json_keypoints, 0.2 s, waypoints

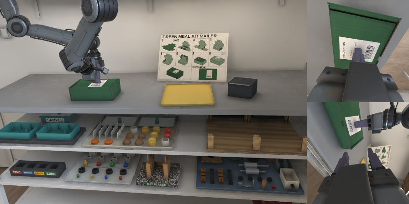R 243 -149 168, 77 40 -50, 45 23 86, 60. L 349 -16 89, 0 0 -100, -89 -46 0, 0. Base. Camera -644 -1193 534, 73 58 -36, 60 -79 -6
{"right": {"points": [150.9, -196.9, 228.4, 225.2, -158.5, 133.4, 261.1, -140.2, 202.8]}, "left": {"points": [349.3, -16.9, 209.5, 340.6, -21.0, 89.4, 358.4, -11.9, 89.5]}, "base": [0.0, 0.0, 0.000]}

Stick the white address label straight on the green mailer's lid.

{"right": {"points": [152.1, -194.8, 226.4, 226.8, -156.2, 131.7, 262.6, -138.1, 202.0]}, "left": {"points": [349.2, -15.8, 214.5, 340.5, -20.9, 94.5, 358.5, -12.0, 94.5]}, "base": [0.8, -0.5, 0.000]}
